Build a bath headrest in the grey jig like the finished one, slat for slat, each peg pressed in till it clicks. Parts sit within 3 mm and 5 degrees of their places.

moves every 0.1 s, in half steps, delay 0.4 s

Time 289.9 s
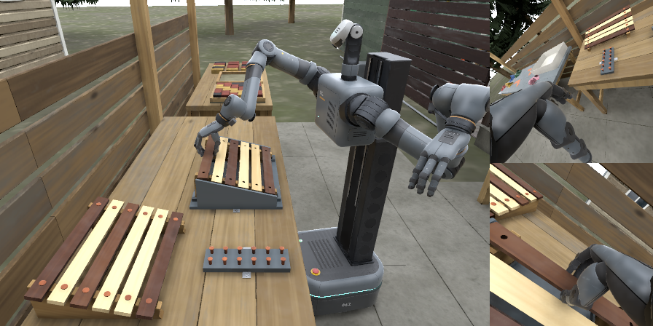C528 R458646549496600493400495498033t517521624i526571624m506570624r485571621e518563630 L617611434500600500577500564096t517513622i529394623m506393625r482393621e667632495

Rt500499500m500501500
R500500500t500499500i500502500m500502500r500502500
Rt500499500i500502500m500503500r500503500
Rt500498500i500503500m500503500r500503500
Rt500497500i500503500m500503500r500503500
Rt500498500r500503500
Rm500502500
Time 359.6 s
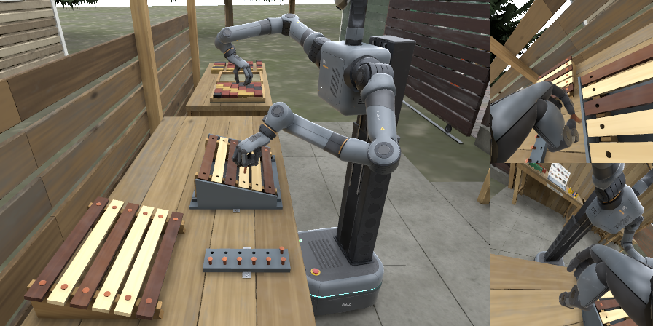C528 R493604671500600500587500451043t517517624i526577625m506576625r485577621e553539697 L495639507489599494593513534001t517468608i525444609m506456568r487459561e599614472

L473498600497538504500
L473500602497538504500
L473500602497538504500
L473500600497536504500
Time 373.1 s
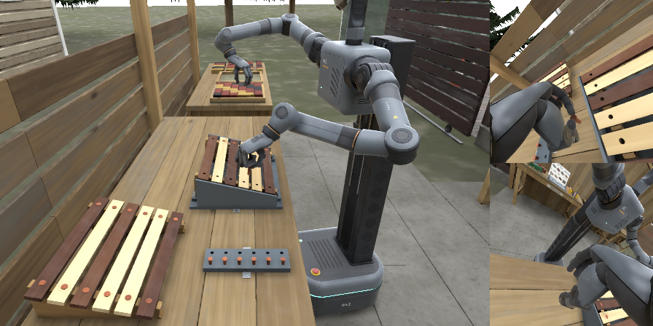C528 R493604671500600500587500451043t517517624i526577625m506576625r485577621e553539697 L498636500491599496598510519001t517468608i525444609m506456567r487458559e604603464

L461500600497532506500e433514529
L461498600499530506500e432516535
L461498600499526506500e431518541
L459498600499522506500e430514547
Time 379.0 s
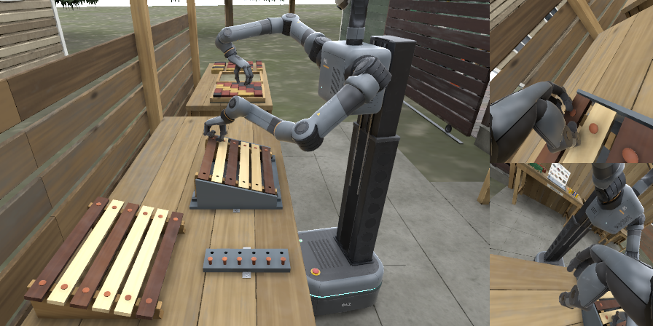C528 R493604671500600500587500451043t517517624i526577625m506576625r485577621e553539697 L460649587481598497587516454009t517473608i525438605m506456575r487460566e551612510

L507476463498496496500i500495505e502486466
L507460432500494498500i500497502
L511456412502492498500i500502498
L511464398500488498500i500503496
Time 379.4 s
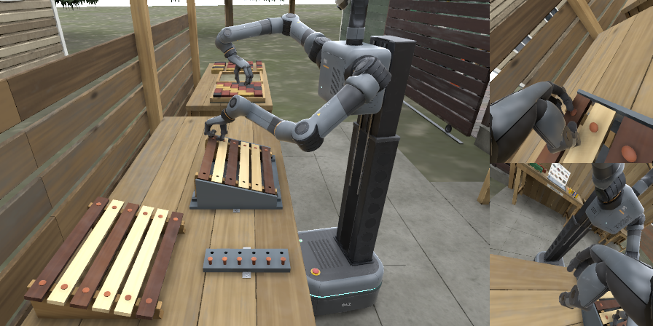C528 R493604671500600500587500451043t517517624i526577625m506576625r485577621e553539697 L461648586482598497587515454011t517473608i526434611m506456575r487460566e551612508

L508476394500484498500i500503497
L506488394502480498500i500502498
L506496394503476496500
L506498392503472496500
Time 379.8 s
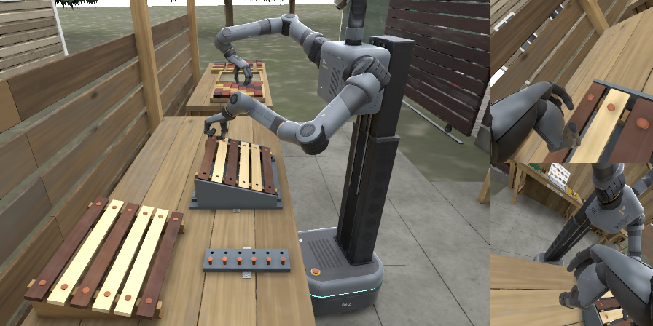C528 R493604671500600500587500451043t517517624i526577625m506576625r485577621e553540697 L463640568483599496591514460012t517473608i526433611m506456575r487460566e555610496

L508498390502472498500e540490454
L508500392502474498500
L508500390501474496500
L506500392503472496500
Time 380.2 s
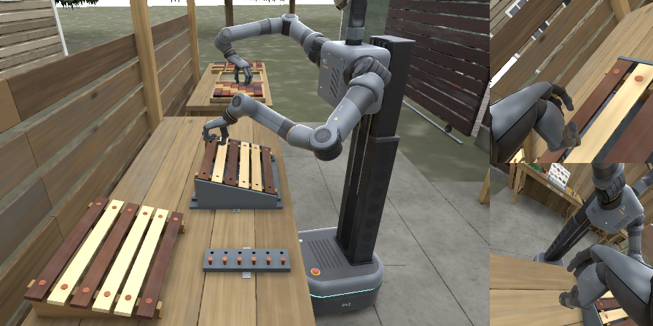C528 R493604671500600500587500451043t517517624i526577625m506576625r485577621e553540697 L464638545486599496596512477011t517473608i526435609m506456575r487460566e564609485

L506500392504472498500
L508500392502474498500
L508500392501474496500
L508500392501474496500e525482477
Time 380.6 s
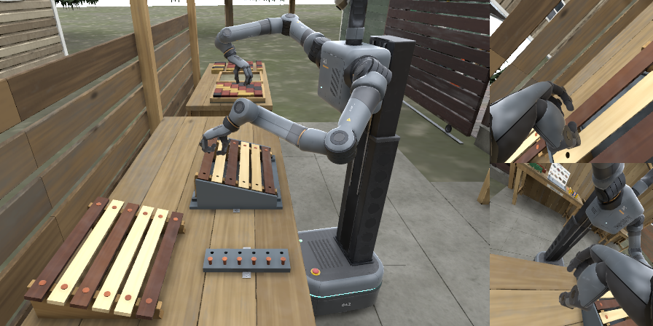C528 R493604671500600500587500451043t517517624i526577625m506576625r485577621e553539697 L466638521490599496599510497010t517473608i526435609m506456575r487460566e573607476

L506500392502474498500e523480477
L506500392502472498500
L508500390504472498500
L508500390504472498500
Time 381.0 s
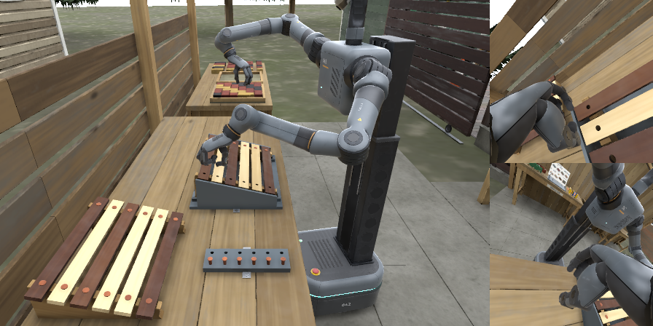C528 R493604671500600500587500451043t517517624i526577625m506576625r485577621e553539697 L468638497493600496598508517010t517473608i526435609m506456575r487460566e580604471

L508500392502474498500
L508500392502474498500
L506504392502474498500
L506510394502476498500
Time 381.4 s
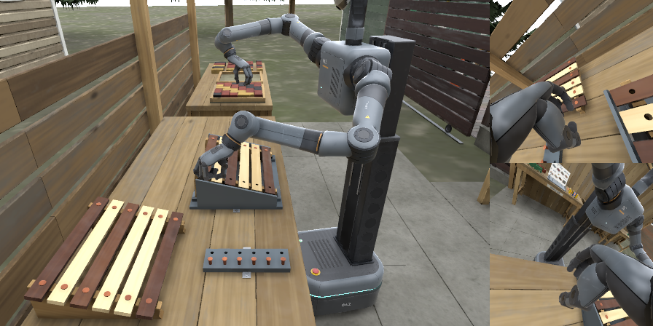C528 R493604671500600500587500451043t517517624i526577625m506576625r485577621e553539697 L470638470496600498592505540010t517473608i526435609m506456575r487460566e584601467

L507524398502478498500e490488497
L507538400502482498500
L506554408500488498500
L506570421500492498500
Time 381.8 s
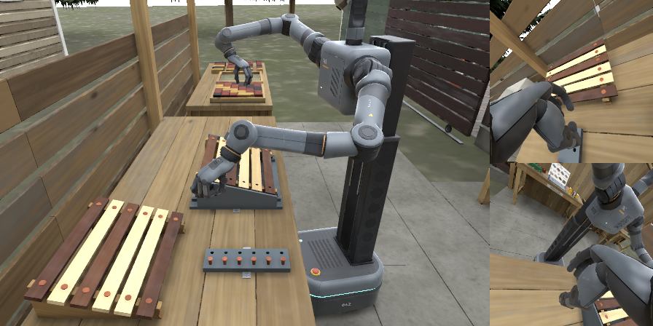C528 R493604671500600500587500451043t517517624i526577625m506576625r485577621e553539697 L471639449498600499584502554010t517473608i526435609m506456575r487460566e584599466

L504580435500494500500
L503582447498496502500
L502568469498498500500
L501546490
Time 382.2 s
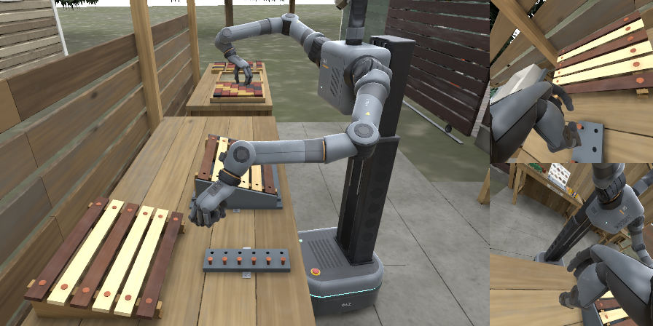C528 R493604671500600500587500451043t517517624i526577625m506576625r485577621e553539697 L472651429500600500578500563011t517473608i526435609m506456575r487460566e579599468

L500524502
hold
hold
hold
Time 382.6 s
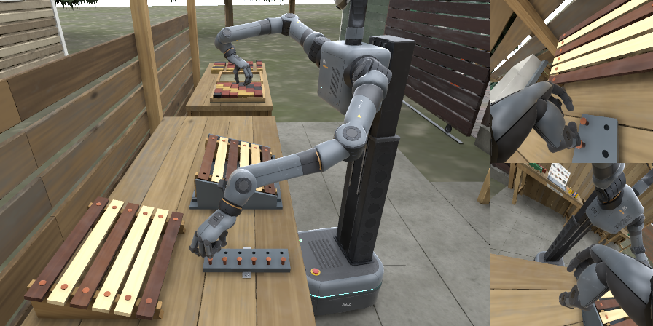C528 R493604671500600500587500451043t517517624i526577625m506576625r485577621e553539697 L473665421500600500577500564011t517473608i526435609m506456575r487460566e574602472

hold
L496512502
L495524505
L495528505500498502500
L498524502
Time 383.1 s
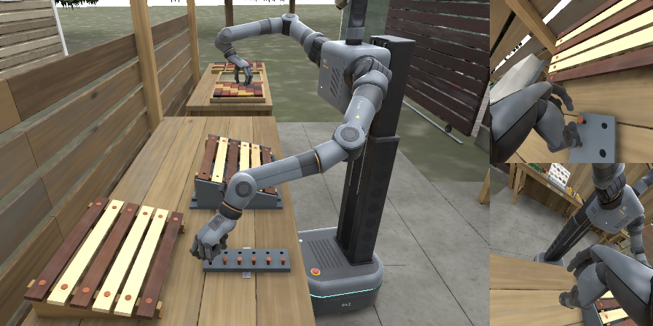C528 R493604671500600500587500451043t517517624i526577625m506576625r485577621e553539697 L473666422500600500577500564011t517473608i526435609m506456575r487460566e574603473

L500514500
L502504500
hold
hold
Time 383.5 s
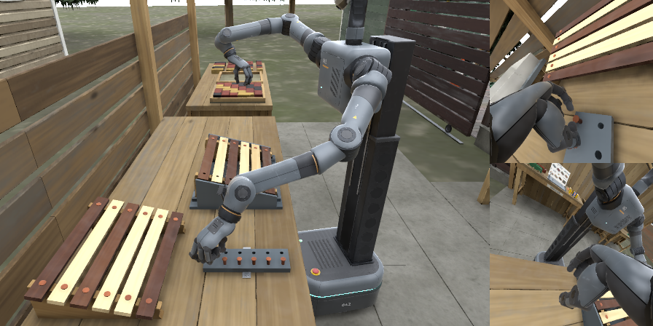C528 R493604671500600500587500451043t517517624i526577625m506576625r485577621e553539697 L472671423499600500576501565011t517473608i526435609m506456575r487460566e572604475

L500500500
Lt500496500i499505500
hold
Li499505500
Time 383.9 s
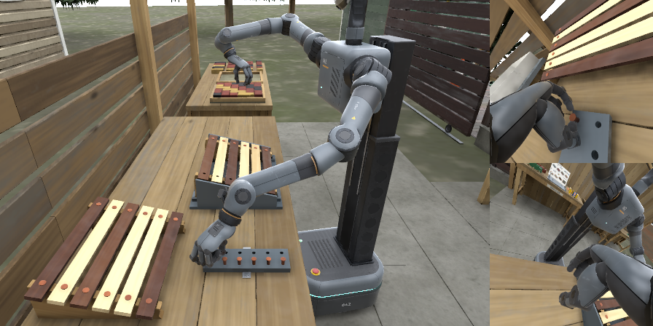C528 R493604671500600500587500451043t517517624i526577625m506576625r485577621e553539697 L472672423499600500576501565011t517473608i526435609m506456575r487460566e572604475

Lt500498500i499505500
Lt500498500i499505500
Lt500498500i499505500
Lt500500499i500501499
Lt501497498i500502498m500500498r500500498
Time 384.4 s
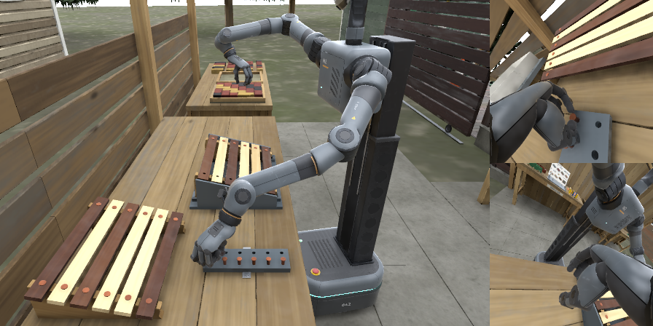C528 R493604671500600500587500451043t517517624i526577625m506576625r485577621e553539697 L472672423499600500576501565004t517469608i525441609m506456575r487460566e572604475

Lm500500497r500500497
Lt501495498i500504498m500500497
Lm500500497r500500497
Li500505498m500500497r500500497
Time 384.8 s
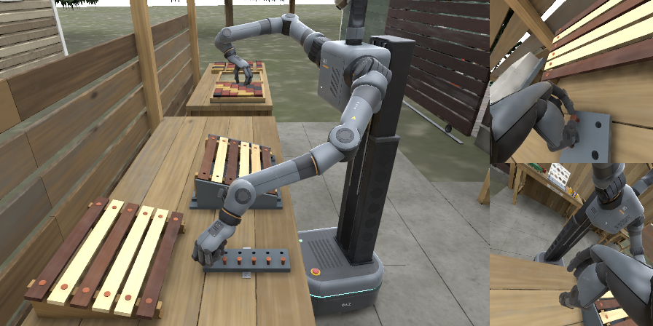C528 R493604671500600500587500451043t517517624i526577625m506576625r485577621e553539697 L472672423499600500576501565002t517469608i525444609m506456575r487460566e572604475

Lt501494498i499506498m500500497
L500492500m500500497r500500497
L500476502
L510458515500502500500t502493497i500506497m500500497r500499497
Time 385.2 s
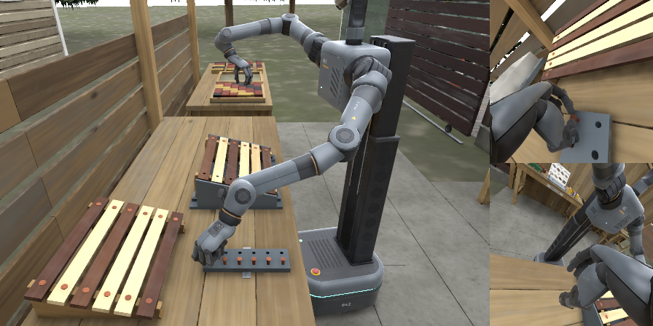C528 R493604671500600500587500451043t517517624i526577625m506576625r485577621e553539697 L472672423499600500576501565002t517468607i525444609m506456571r487460563e572604475

L525444539500504502500t502495498i500503498m500500497
L540440563498508502500m500500499r500498500e587492458
L549446578498510502500
L552458588501510504500
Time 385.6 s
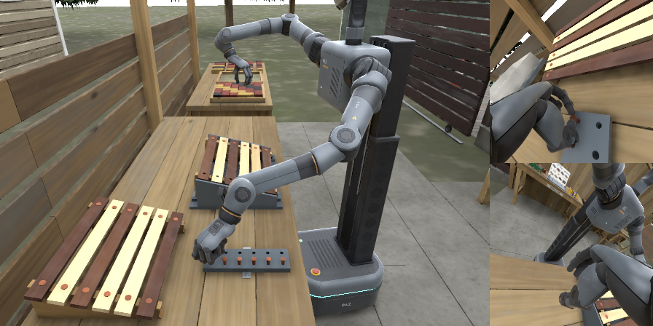C528 R493604671500600500587500451043t517517624i526577625m506576625r485577621e553539697 L473667424499600500576501565001t516468608i525445609m506456567r487460559e575604473

L552464590501514506500t501496498m500500502r500500501
L554472592499518506500
L557482593499522508500
L559490595499526510500
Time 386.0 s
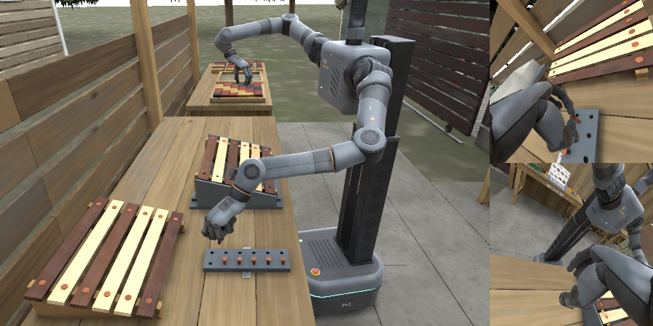C528 R493604671500600500587500451043t517517624i526577625m506576625r485577621e553539697 L481657437497600499580504560002t517468608i525444609m506456566r487458559e594603465

L557494595497530510500
L557498595498530512500e573488505
L557500595498528512500e568490509
L557500595497526510500
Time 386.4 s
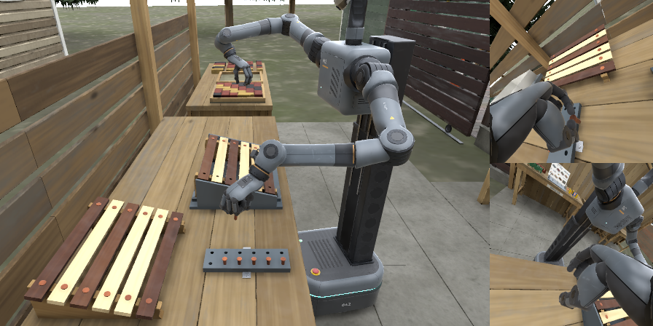C528 R493604671500600500587500451043t517517624i526577625m506576625r485577621e553539697 L493651457490600498587510548002t517468608i525444609m506456567r487458559e612601463

L557498593499522508500
L557496593499518506500
L557494595499514504500
L550498586501510504500
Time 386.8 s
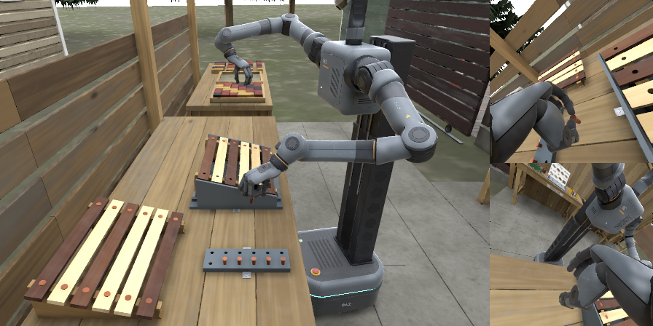C528 R493604671500600500587500451043t517517624i526577625m506576625r485577621e553539697 L505651478481598498594519528002t517468608i525444609m506456567r487458559e627599466

L540506572500508502500
L525516551500506502500
L507528525
L497528508
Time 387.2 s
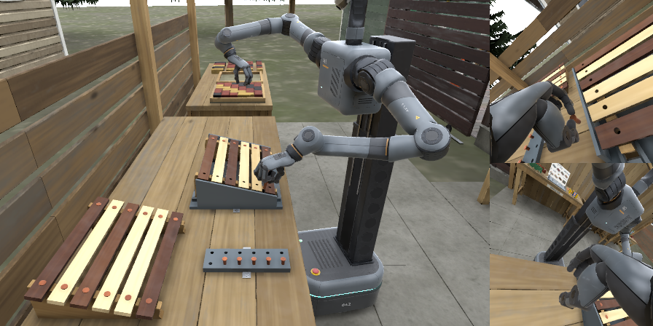C528 R493604671500600500587500451043t517517624i526577625m506576625r485577621e553539697 L518650499476597499596524516002t517468608i525444609m506456567r487458559e638602472

L496516501
L500504500
hold
hold
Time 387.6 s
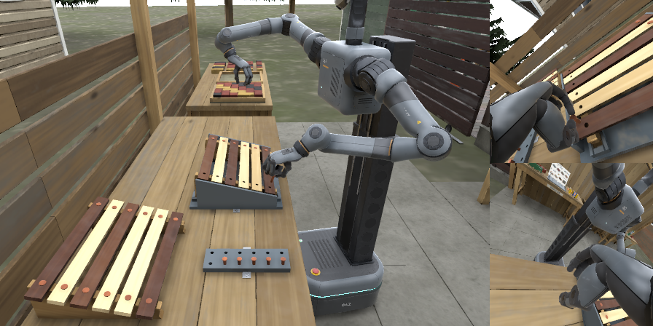C528 R493604671500600500587500451043t517517624i526577625m506576625r485577621e553539697 L522654508475597500596525513002t517468608i525444609m506456567r487458559e640607476

hold
hold
L500508502502500498500e493496493
L499516504504502498500e491498493
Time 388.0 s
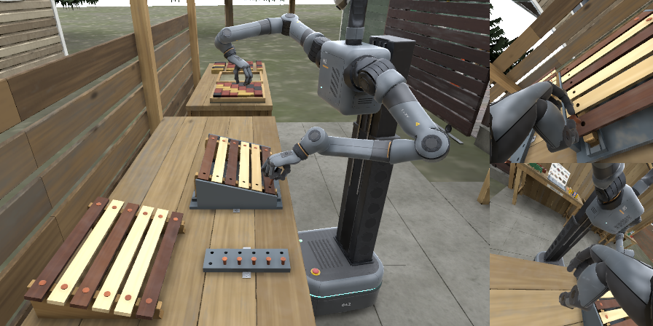C528 R493604671500600500587500451043t517517624i526577625m506576625r485577621e553539697 L521655508475597500596525513002t517468608i525444609m506456567r487458559e640607476

L494516501504502498500
L492514497
L492516497500500500500
L496520499498498502500
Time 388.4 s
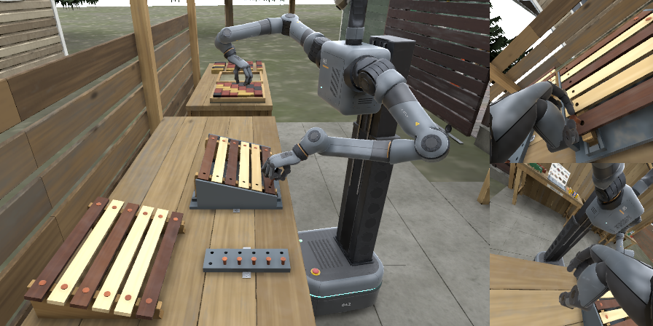C528 R493604671500600500587500451043t517517624i526577625m506576625r485577621e553539697 L521657508476597501596524513002t517468608i525444609m506456567r487458559e639607475

L496522499496498502500
L494524499
L494526501
L494526499
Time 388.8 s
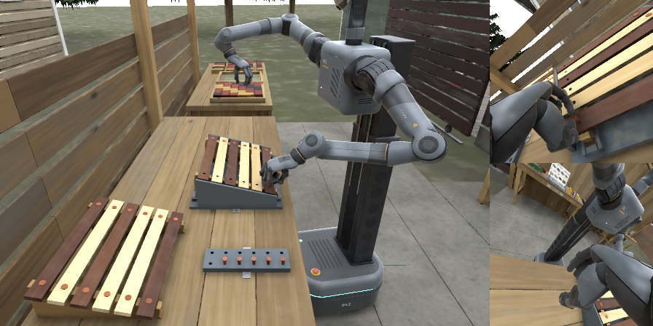C528 R493604671500600500587500451043t517517624i526577625m506576625r485577621e553539697 L520660508476597502596524513002t517468608i525444609m506456567r487458559e638609476

L496522499500500500500
hold
hold
L500506498t502497500i500503499r500500501
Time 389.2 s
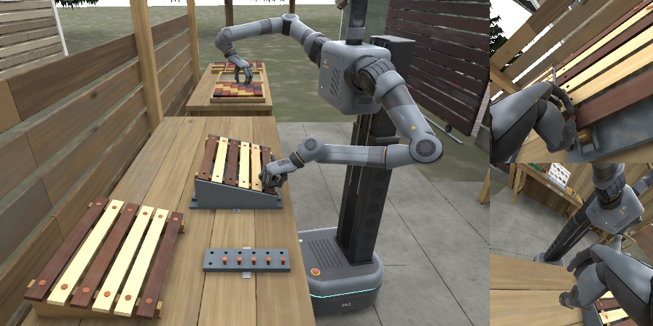C528 R493604671500600500587500451043t517517624i526577625m506576625r485577621e553539697 L519664508475597500596525513002t516468607i525444608m506456567r487458559e637612478

L500502498t501499500i500501500r500500501
Lt500501500i500499500r500500499
L500502498t500502500r500500499
Lt500503500i500497500
L502498500t500503500i500496500
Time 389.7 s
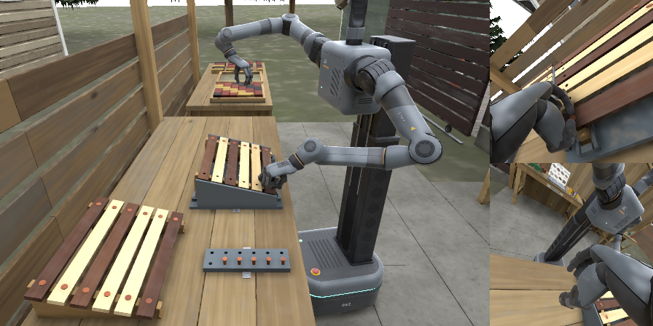C528 R493604671500600500587500451043t517517624i526577625m506576625r485577621e553539697 L519665508475597500596525513002t516468607i525444608m506456567r487458560e637612479

L506490499t500506501i501492501m500500501r500500501
L512482498500500498500t501504501i501491501m500500504r500501504
L518486498501500490500t501501501m500500505r500501505
L522500497502500484500i500498500m500500505r500501505
L512506498500500488500t500498500r500501504
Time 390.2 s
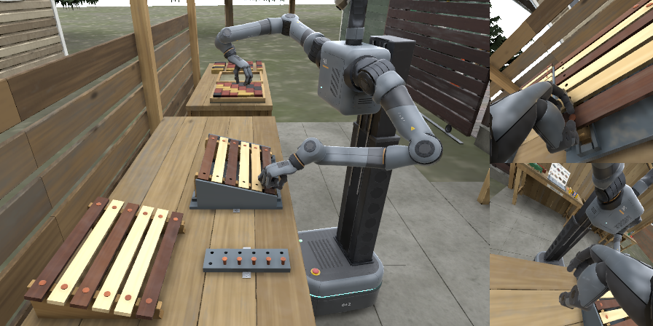C528 R493604671500600500587500451043t517517624i526577625m506576625r485577621e553539697 L519665508475597500596524513006t516471606i525442608m506456568r487458559e638612479

L502508500i500501500m500500502
L498510500
L498512500m500500501
L496520501
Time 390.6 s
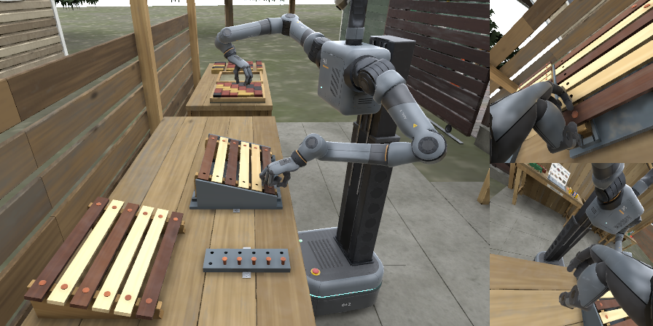C528 R493604671500600500587500451043t517517624i526577625m506576625r485577621e553539697 L523663507483598501598517513012t517473608i526434609m506456573r487459565e637608475

L496530501
L498528500502500498500
Li500497505
Li500496506
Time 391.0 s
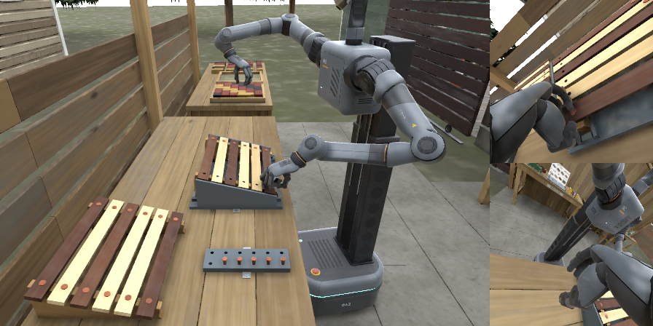C528 R493604671500600500587500451043t517517624i526577625m506576625r485577621e553539697 L522664507483599501598517513010t517472607i526436608m506456575r487460566e637609476

Li500495507
L504520499i500494508
L508508499i500493509
L507494493e500482486
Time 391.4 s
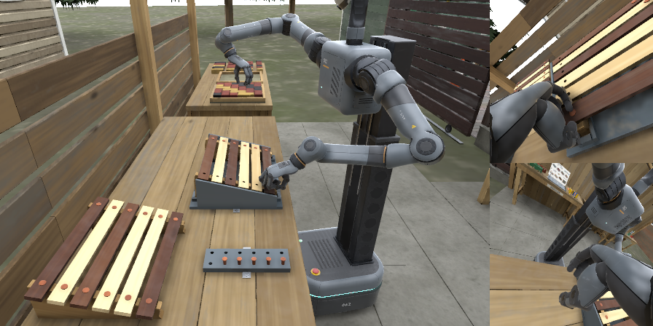C528 R493604671500600500587500451043t517517624i526577625m506576625r485577621e553539697 L521665507481598501597518513008t517472607i525438604m506456575r487460566e637610476

L496476472499498496500i500493506e492466473
L481460446499496496500e485458464
L468460425499492496500i500500499e477460463
L463474414499488496500i500504496e470468470
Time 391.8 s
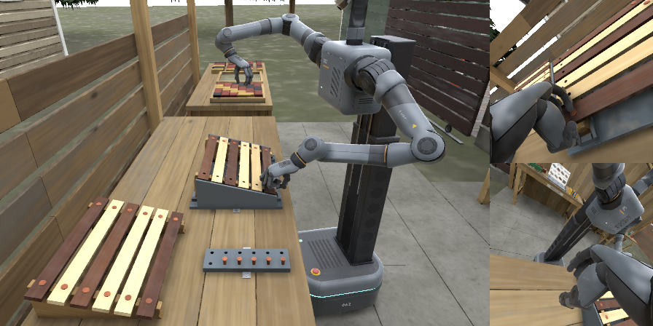C528 R493604671500600500587500451043t517517624i526577625m506576625r485577621e553540697 L523664507483598502598517513010t517472607i526435610m506456575r487460566e637608475

L458486409501482496500e465478476
L456494407501480494500i500503497
L456500407499480494500
L456500407499480494500
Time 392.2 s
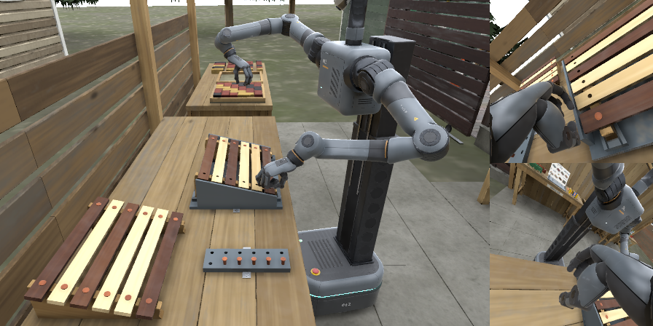C528 R493604671500600500587500451043t517517624i526577625m506576625r485577621e553540697 L517657492485599501597514519011t517472607i526432612m506456575r487460566e632600468

L455498405501480494500
L456498407501480494500
L456500407499478496500
L456500407499478494500
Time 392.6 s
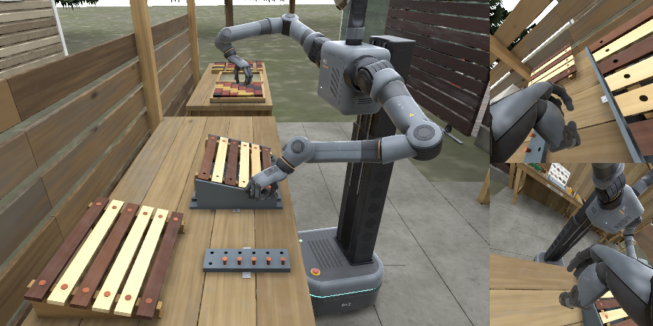C528 R493604671500600500587500451043t517517624i526577625m506576625r485577621e553539697 L507656472490599500594510534010t517472607i526435609m506456575r487460566e623598464

L456500409499480494500
L456500407499480494500
L458502409501482496500
L461504416499486496500
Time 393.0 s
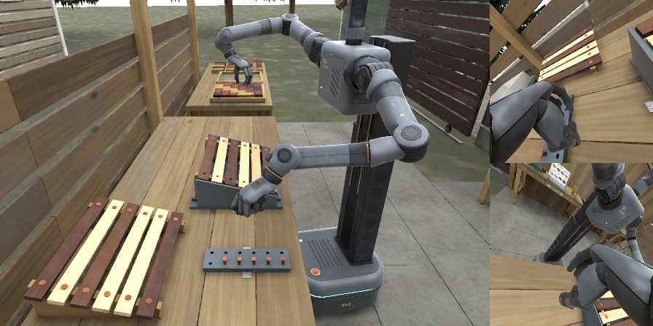C528 R493604671500600500587500451043t517517624i526577625m506576625r485577621e553539697 L497656451495600500588505548010t517472607i526435609m506456575r487460566e612598462

L472506437498490498500
L480510458498494500500
L485524464500496500500
L485534466
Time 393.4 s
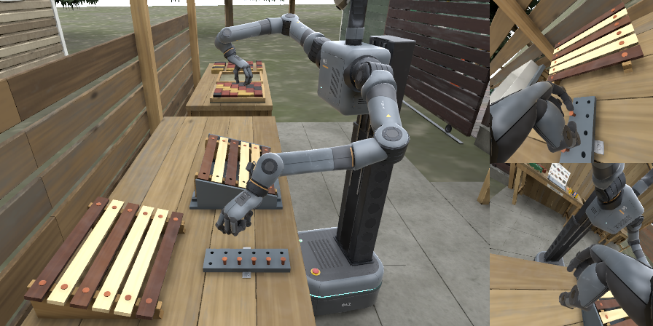C528 R493604671500600500587500451043t517517624i526577625m506576625r485577621e553539697 L488656431499600500581501559010t517472607i526435609m506456575r487460566e597600463

L489540477
L495536491498500500500
L500520498
hold
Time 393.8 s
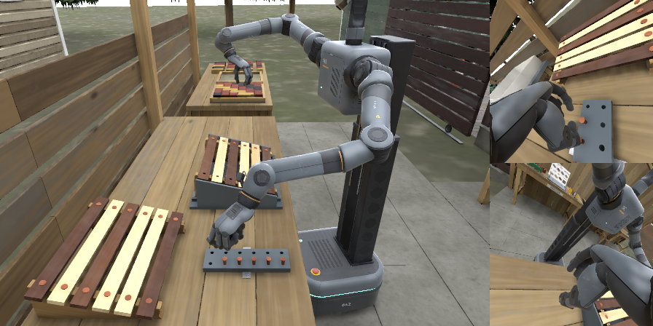C528 R493604671500600500587500451043t517517624i526577625m506576625r485577621e553539697 L484661423499600501579500562010t517472607i526435609m506456575r487460566e589601466

hold
hold
hold
L496512502
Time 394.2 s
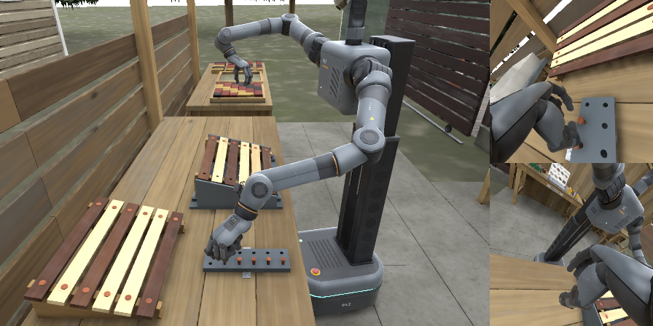C528 R493604671500600500587500451043t517517624i526577625m506576625r485577621e553539697 L483666422499600500579500562010t517472607i526435609m506456575r487460566e587603467

L497524506500498498500
L497528506
L498524502
L500514500
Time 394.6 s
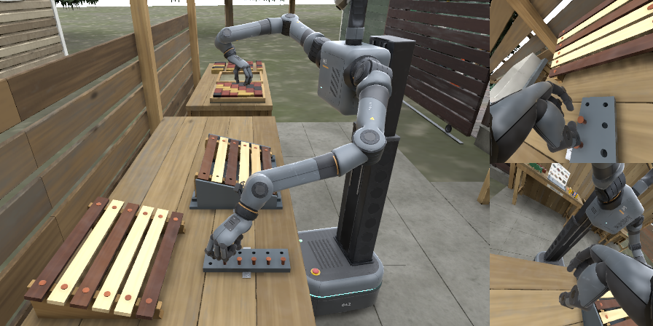C528 R493604671500600500587500451043t517517624i526577625m506576625r485577621e553539697 L483667422499600500578501562010t517472607i526435609m506456575r487460566e587603468

hold
hold
Lt500499500i500503500
L500500500t500497500i499505500
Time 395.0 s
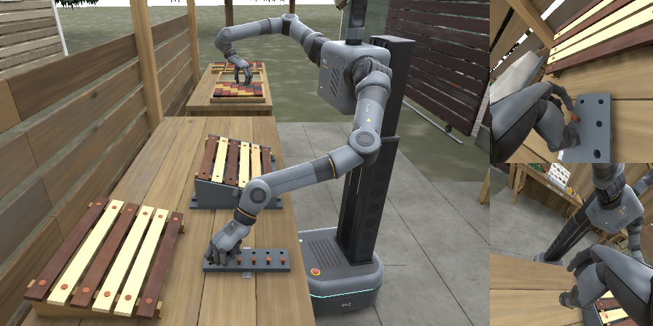C528 R493604671500600500587500451043t517517624i526577625m506576625r485577621e553539697 L483672422500600500578500563010t517472607i526435609m506456575r487460566e585605469

Lt500497500
Lt500497500i499505500
Lt500497500i499505500
Li499505500
Lt500502500i500503500
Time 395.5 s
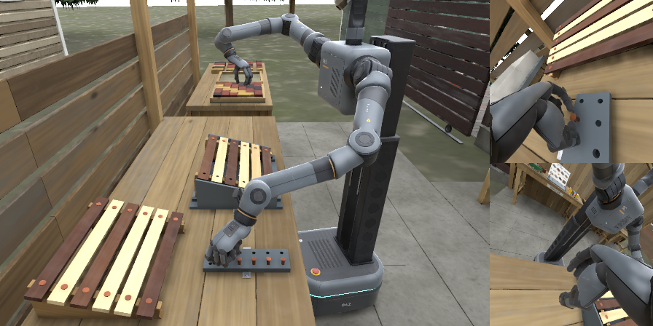C528 R493604671500600500587500451043t517517624i526577625m506576625r485577621e553539697 L483672422500600500578500563006t517470607i525439609m506456575r487460566e585605469

Lt501500499i500502499
Lt501497498i500502498m500500497r500499498
Li500502498r500500497
Lt501495499i500504499m500500497
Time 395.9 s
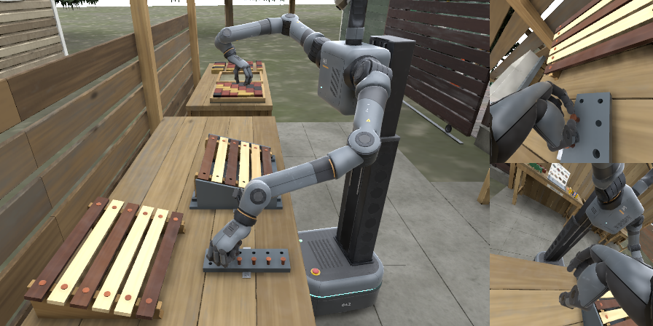C528 R493604671500600500587500451043t517517624i526577625m506576625r485577621e553539697 L483672422500600500578500563002t517468608i525444609m506456575r487460566e585605469

Lm500500497r500500497
Lm500500497
L500498500m500500497r500499498e503494496
L500486502t501496498i500503498r500499498e507488491
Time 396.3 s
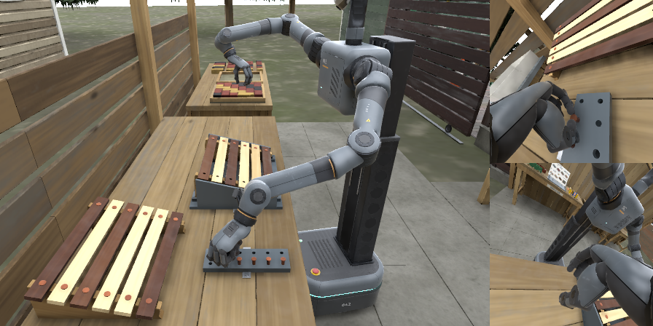C528 R493604671500600500587500451043t517517624i526577625m506576625r485577621e553539697 L483672422500600500578500563002t517469607i525444608m506456572r487460564e585605469

L503468506500502502500
L510446527500506502500
L519434552498508502500
L524434574498512502500
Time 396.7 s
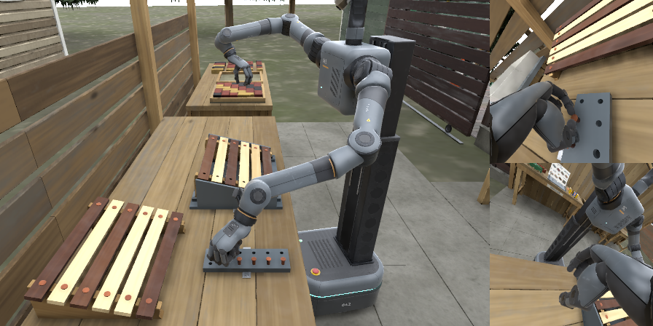C528 R493604671500600500587500451043t517517624i526577625m506576625r485577621e553540697 L483671422500600500578500563001t517468608i525445609m506456569r487459562e585604468

L527442585498516502500
L530448591499522504500
L530458593499526506500
L530470589499532506500
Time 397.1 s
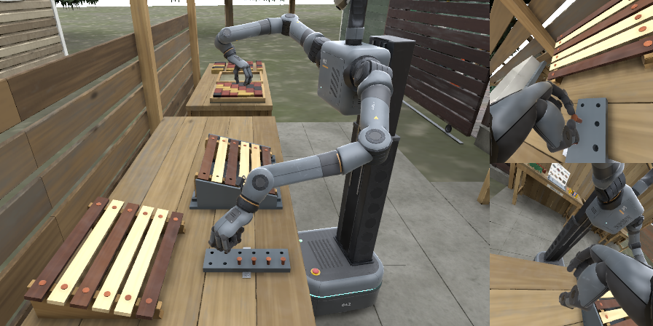C528 R493604671500600500587500451043t517517624i526577625m506576625r485577621e553539697 L485659430498600499581502559001t517468608i525445609m506456568r487459560e596600464

L526482579497534506500
L523492572497536506500e539474493
L520498564497536508500e533474494
L520502562497536508500
